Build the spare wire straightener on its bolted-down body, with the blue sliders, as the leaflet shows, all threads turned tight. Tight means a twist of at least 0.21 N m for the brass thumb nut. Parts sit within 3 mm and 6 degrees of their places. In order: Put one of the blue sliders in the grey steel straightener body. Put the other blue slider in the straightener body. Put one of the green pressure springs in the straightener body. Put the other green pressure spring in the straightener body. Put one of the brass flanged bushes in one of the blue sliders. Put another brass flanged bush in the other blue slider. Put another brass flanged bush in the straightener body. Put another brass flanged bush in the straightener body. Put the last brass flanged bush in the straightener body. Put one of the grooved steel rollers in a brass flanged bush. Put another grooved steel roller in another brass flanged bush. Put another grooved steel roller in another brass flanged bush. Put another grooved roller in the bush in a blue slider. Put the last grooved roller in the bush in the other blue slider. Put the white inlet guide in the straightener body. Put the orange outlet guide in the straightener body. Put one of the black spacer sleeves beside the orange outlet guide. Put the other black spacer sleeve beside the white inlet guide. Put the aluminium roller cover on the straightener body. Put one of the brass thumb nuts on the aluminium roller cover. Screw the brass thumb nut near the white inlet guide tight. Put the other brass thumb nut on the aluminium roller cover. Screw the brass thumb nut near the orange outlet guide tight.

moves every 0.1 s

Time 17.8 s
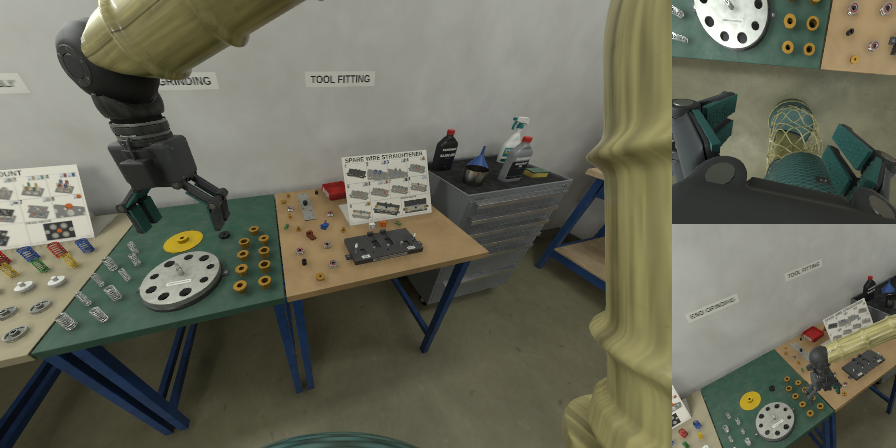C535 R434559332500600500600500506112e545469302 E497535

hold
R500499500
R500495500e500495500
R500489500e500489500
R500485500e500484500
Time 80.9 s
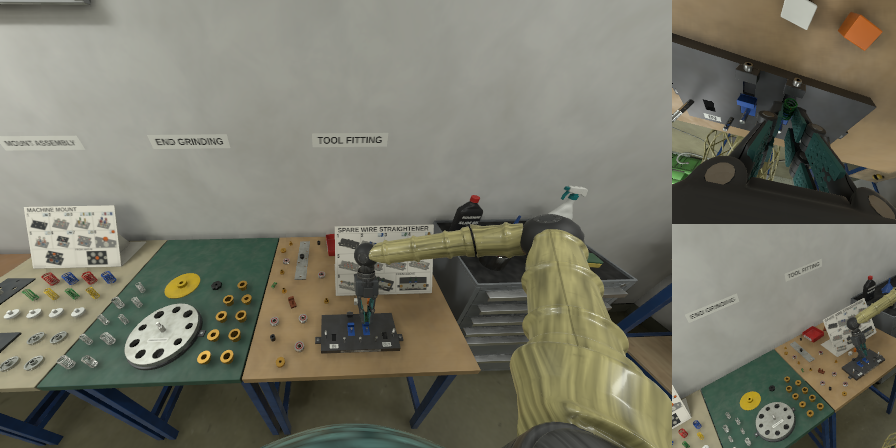C535 R528690369502590456600500504014e628587354 E483536

R500501498499500500500
R499502500495500500500
R499504502492500500500
R499505502492500499500
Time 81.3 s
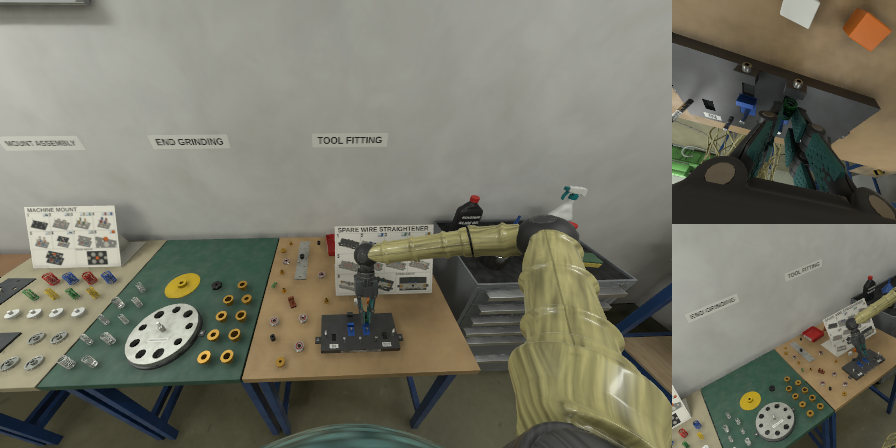C535 R528692369502587450600500504014e626588356 E483536

R499504502494500499500
R500504501
R500505500
R499505499
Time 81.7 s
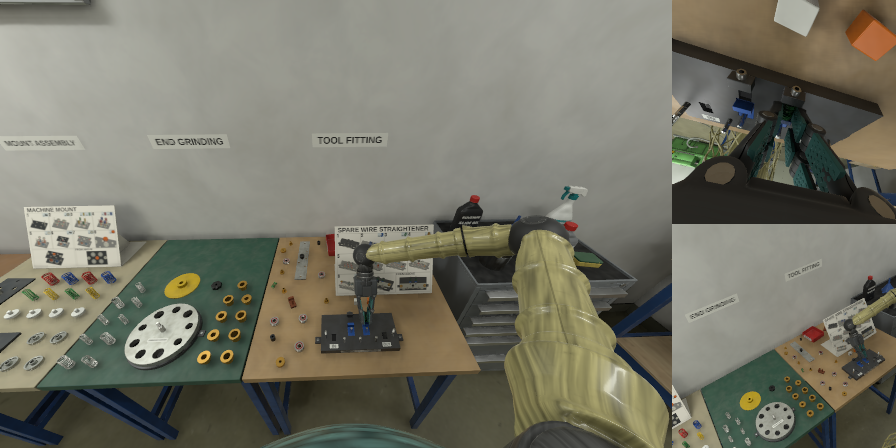C535 R528694370502584445600500504014e624589357 E483536

R499504499
hold
R500500500
hold
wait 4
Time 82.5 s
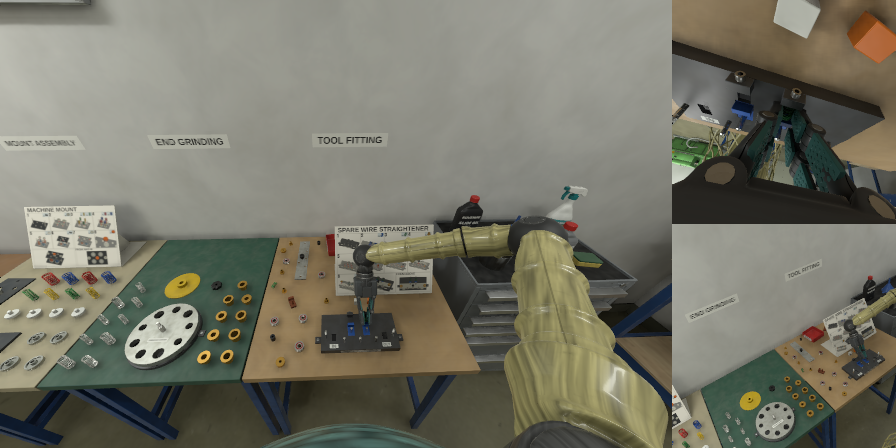C535 R528694370502584446600500504014e624590357 E483536

R499500500500500500510
R499500500500500500505
hold
hold
hold
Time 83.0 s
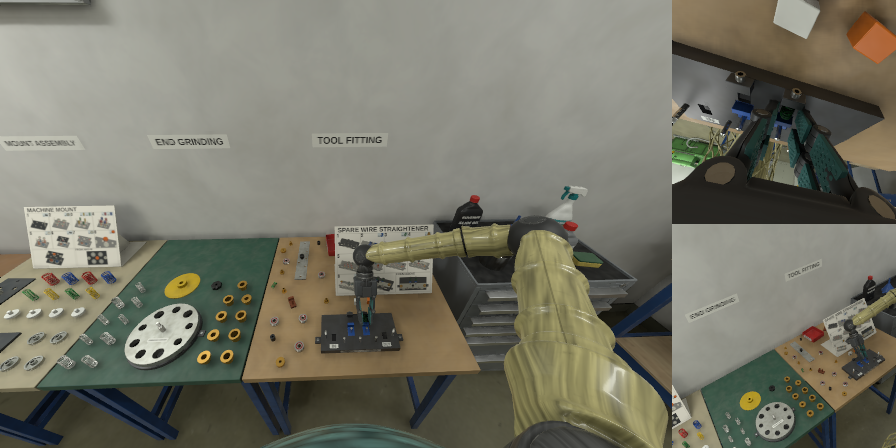C535 R528694370502584446600500504024e624590357 E483536

R499500499500500500494
hold
hold
R500498499
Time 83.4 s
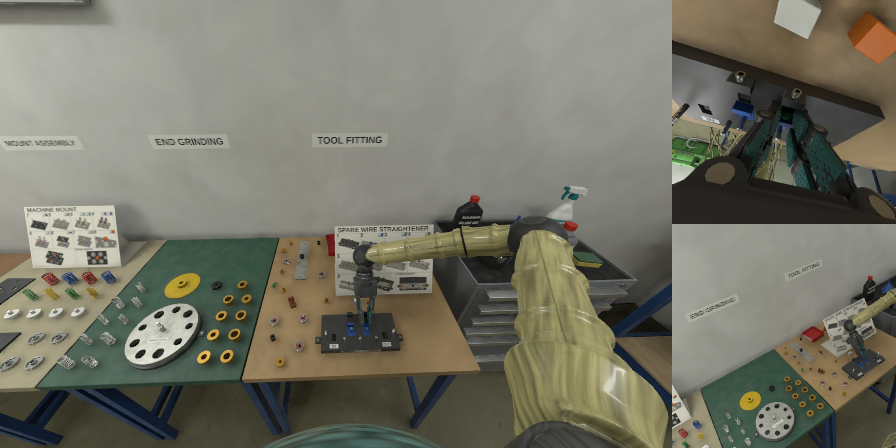C535 R527694370502584446600500504018e624590357 E483536

R500494499
R499488500
R497481502
R491478504
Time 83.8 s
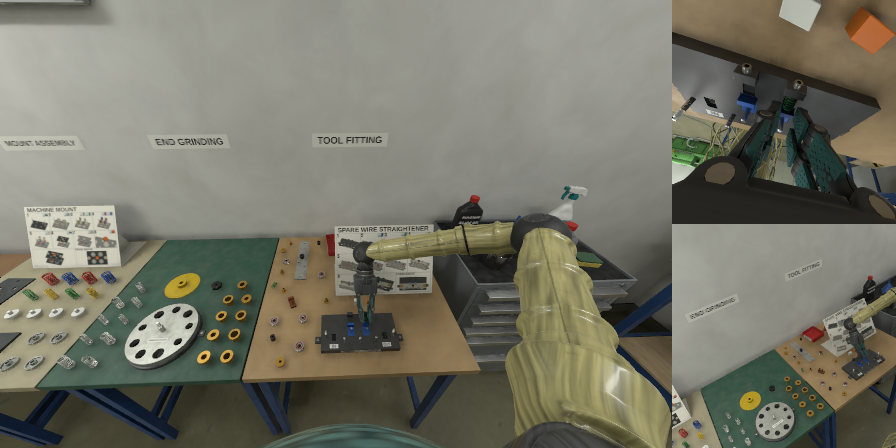C535 R527689370502584446600500504018e624587357 E483536

R482485507500502500500e489498507
R471493512500503500500e481503512
R461498517500504500500e470503518
R453500520500504500515e462505521
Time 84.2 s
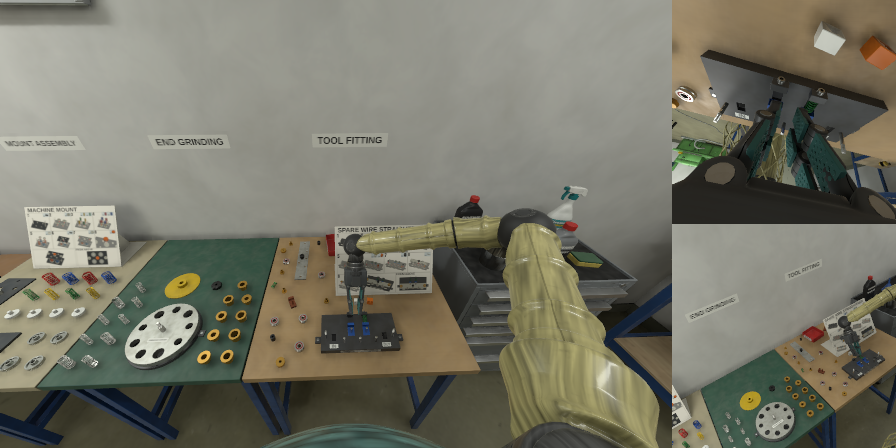C535 R515685375500584446600500500018e616587362 E483536

R448500521500505500500e456506522
R446500522500506500500e453506521
R445500523501506500500e454507518
R445501524501505501500
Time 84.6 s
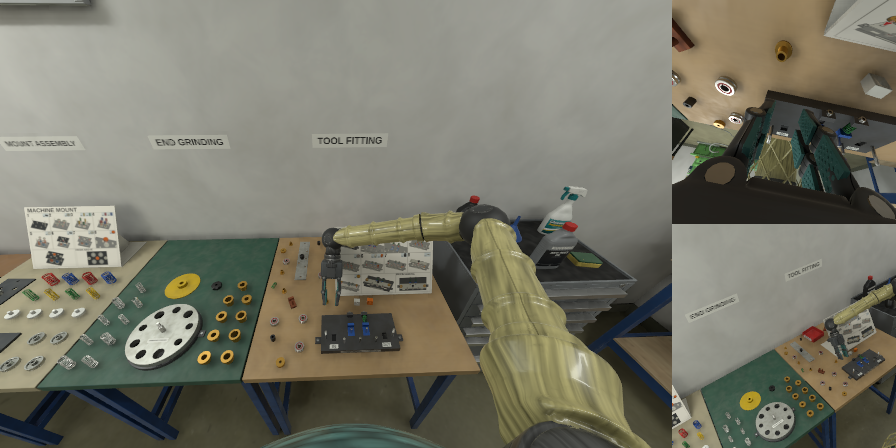C535 R492686385496584445600499492033e596590371 E483536

R445501523501505501500
R446500524501506500500e452507512
R445500524501506500500e450510510
R446501523501506500500e449509508
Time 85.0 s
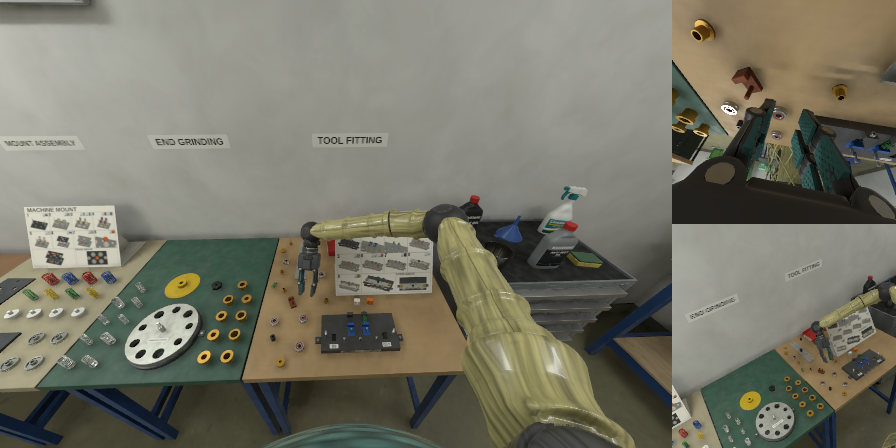C535 R468686396492584446599499484033e573593377 E483536

R445500523501506501500e447508506
R446501523501505501500e447509503
R450501521501505500500e450509500
R456501519501505500500e455509498
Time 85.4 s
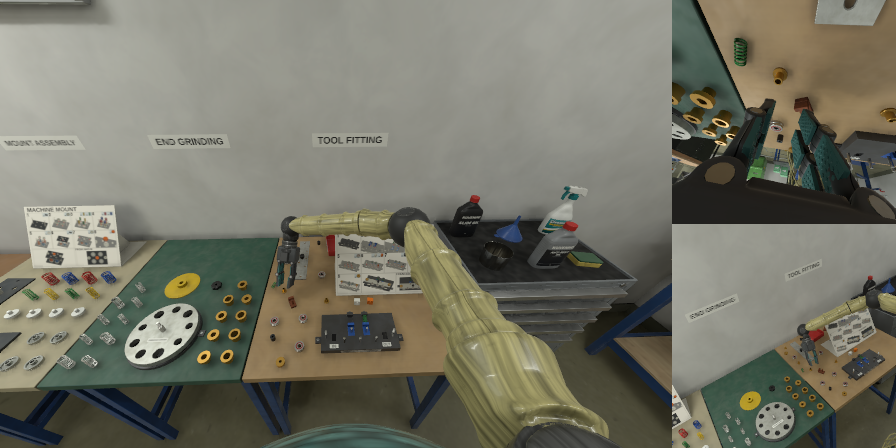C535 R445686406488584446597499477033e550597379 E483536

R463500517501504501500
R471501513501503501500
R479502509501503500500
R487503506
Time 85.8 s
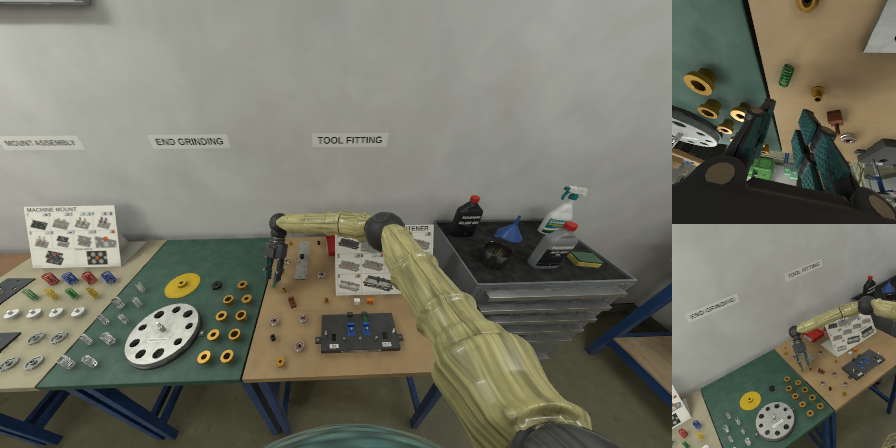C535 R431686412485584447596500472033e534599377 E483536

R493505504
R497505502
R499504500
R501503500
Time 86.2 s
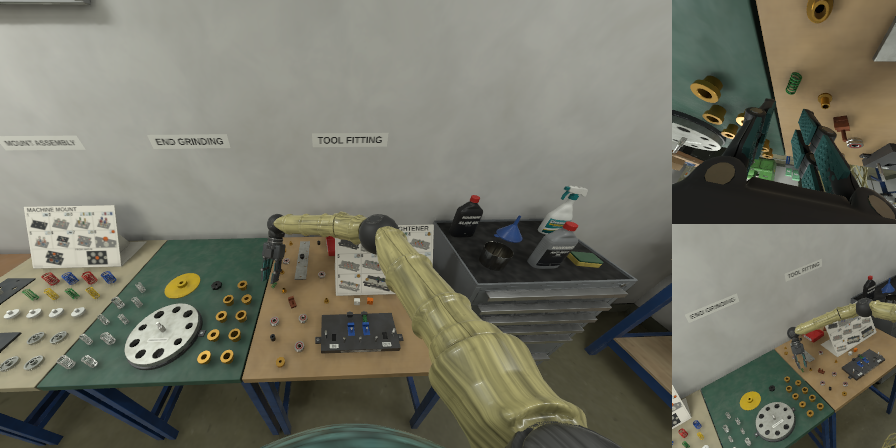C535 R429688413485584448596500471033e531601376 E483536

hold
R500501500
hold
hold
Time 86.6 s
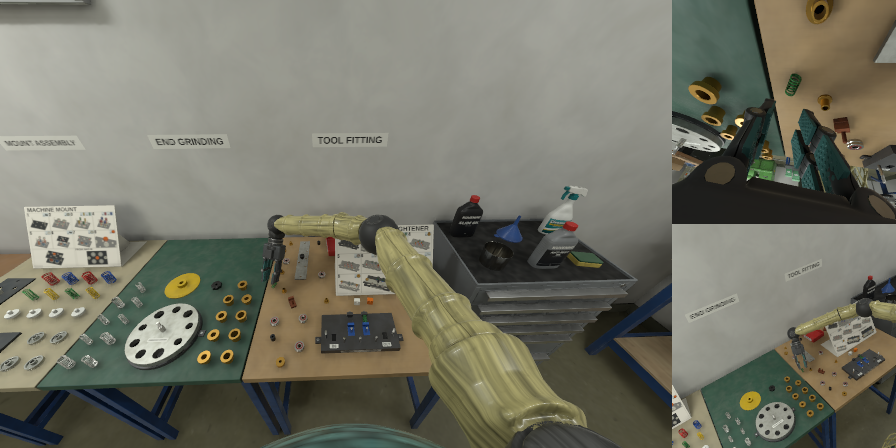C535 R429689413485584448596500471033e531601376 E483536

R500500500
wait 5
R501500500
hold
hold
hold
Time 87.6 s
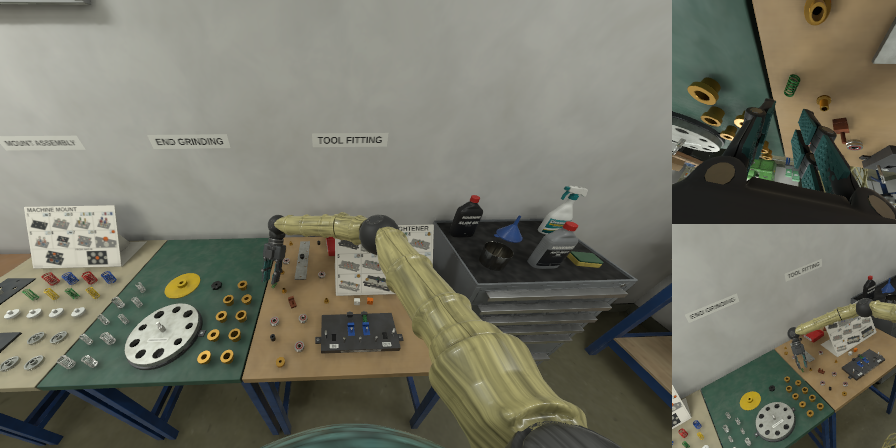C535 R430689413485584448596500471033e531601376 E483536

R500503501500501500500
R500507502
R500512503500501500500
R500515503e498512496
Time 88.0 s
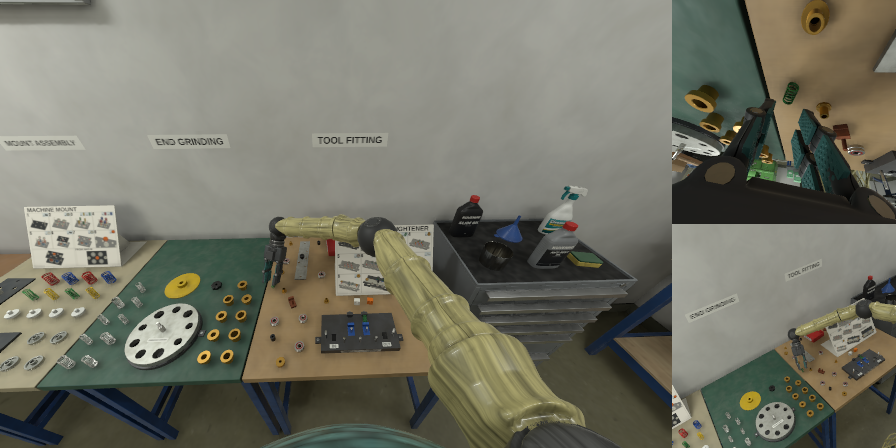C535 R430693414484584448595500470033e530603376 E483536

R500515501500501500500
R500513500
R500509500
R500506499
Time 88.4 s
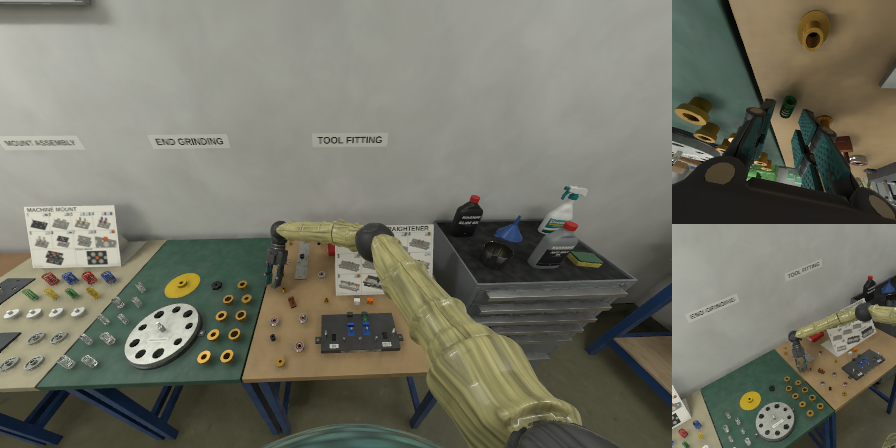C535 R430698414483584448595500469033e529607375 E483536

hold
hold
R500500500500500500474
hold
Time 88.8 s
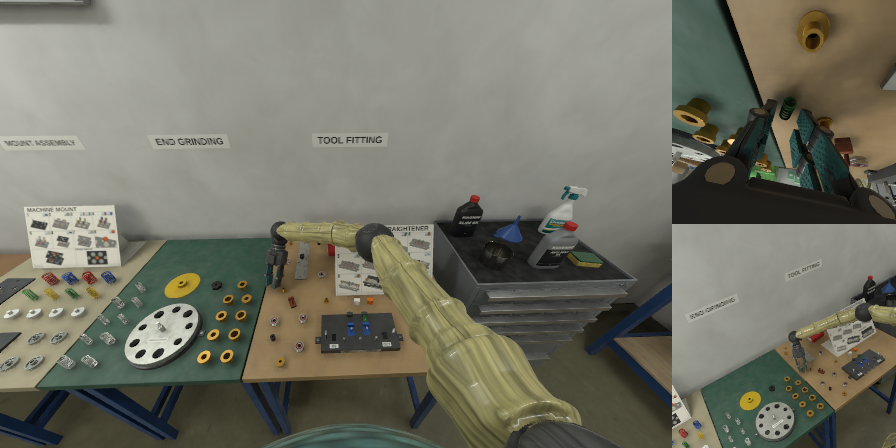C535 R430698414483584448595500469019e529607375 E483536

hold
hold
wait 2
R500495500
R500489499
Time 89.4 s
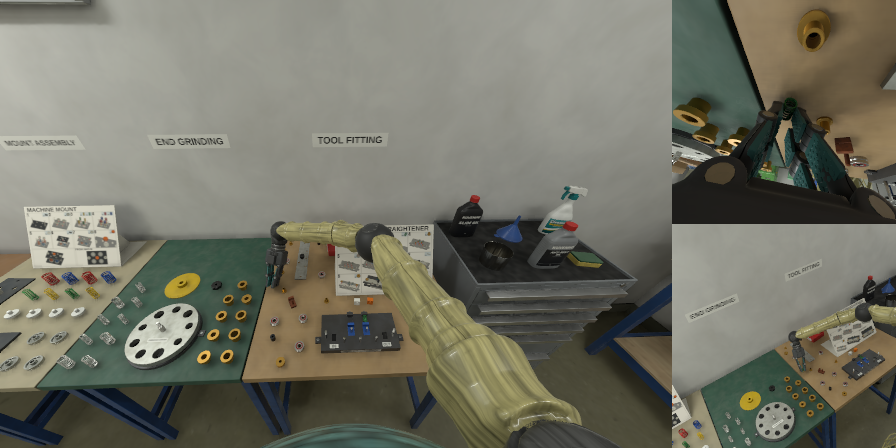C535 R430698414483584448595500469014e529607375 E483536

R502481498
R506476497501499500500
R514480493501498500500e526487505
R524489487500497500500
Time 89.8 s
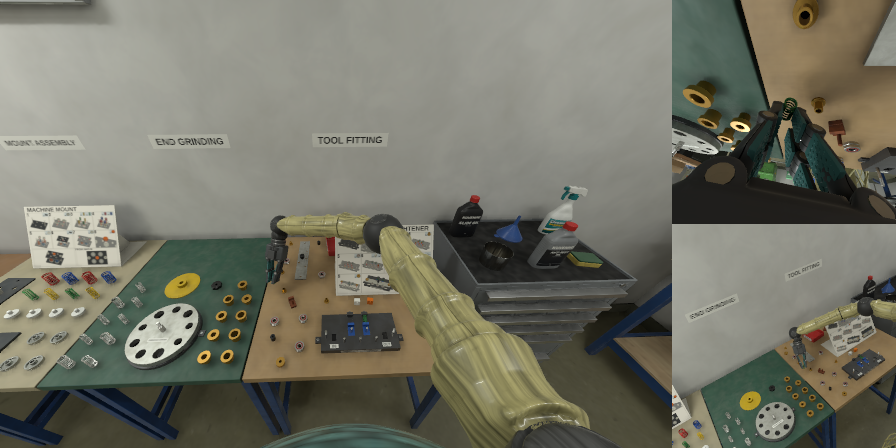C535 R433689412484585449596500471014e536601377 E483536

R535495481500496500500
R543497477501495500500
R549498473501494499500e554488501
R552497472501493499500e555489498
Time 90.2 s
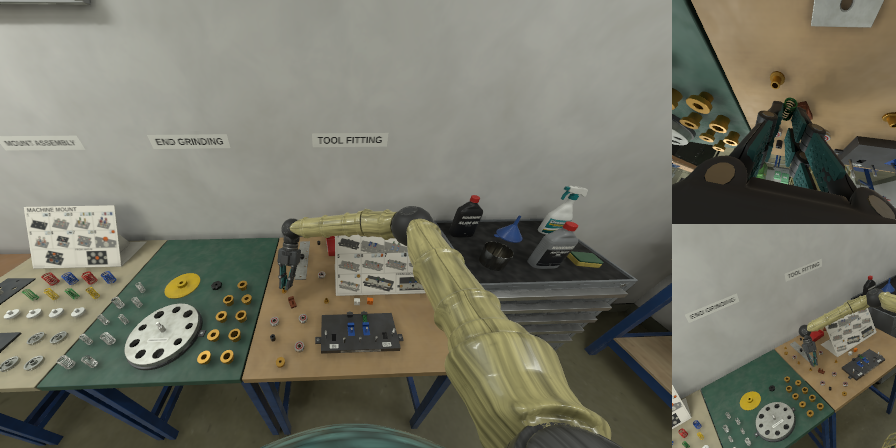C535 R451688402488586450597501477014e558595379 E483536

R553498471501493499500e553488496
R552499471501493499500e550488494
R552499471501493499500e551488491
R553498471502493499500e550488489
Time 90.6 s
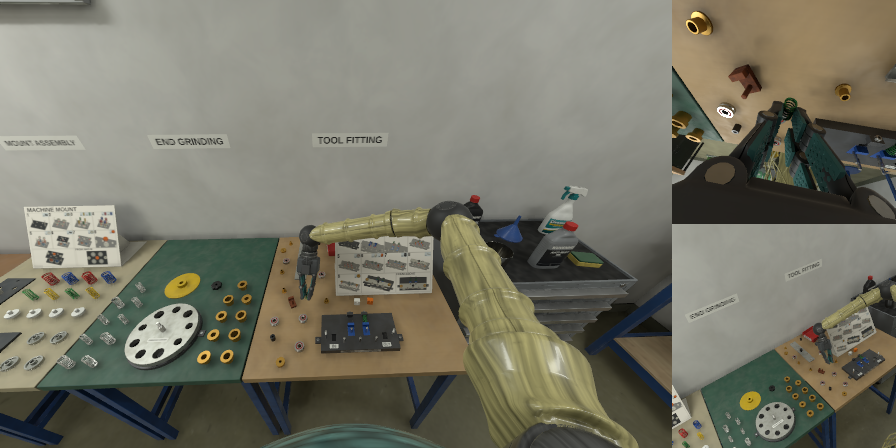C535 R474687390493588452599501487014e581589376 E483536

R553498471502494499500e551490486
R553498471501494499500e549492484
R550499472501493500500
R545499475501494500500
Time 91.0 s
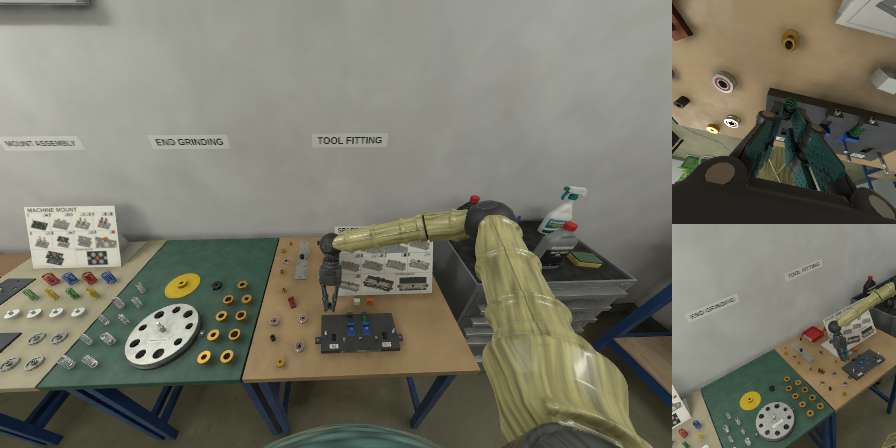C535 R494687379497589455600501495014e602585369 E483536

R539499479501495499500e532495485
R531499483501496499500e528498486
R523501487500497499500
R516502491500498499500
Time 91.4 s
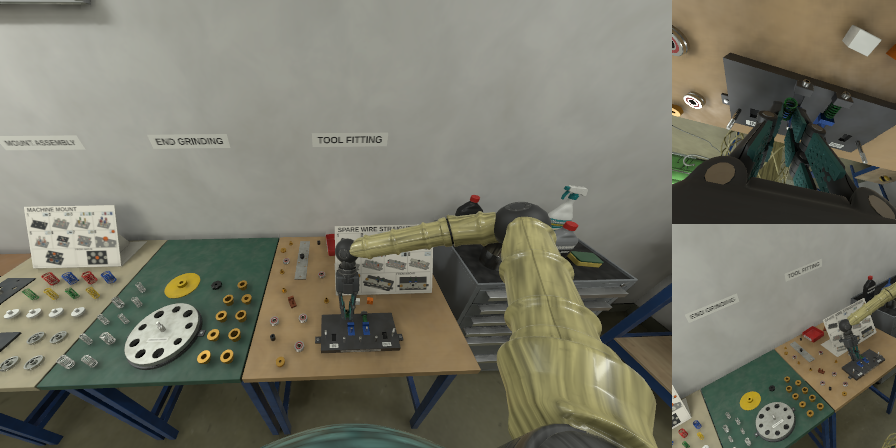C535 R510686370500590457600501502014e615583363 E483536

R509503495
R504504497500499500500
R501504499
R500504500
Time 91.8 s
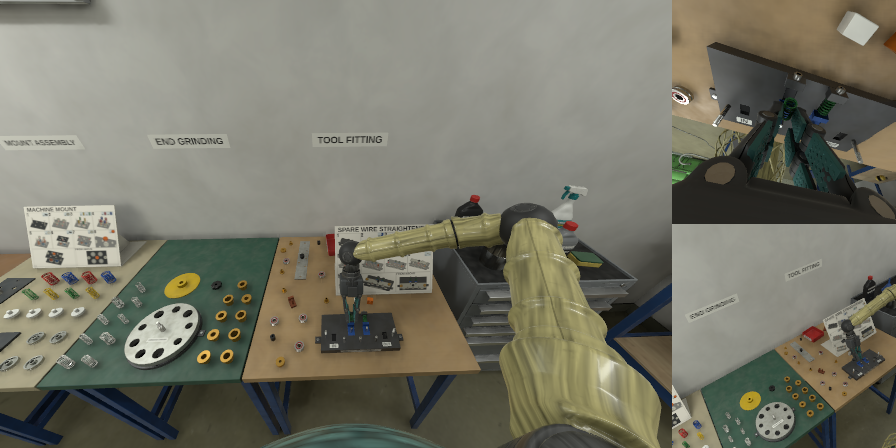C535 R514688368501590457600500504014e617583362 E483536

R499503500
hold
hold
R500501500
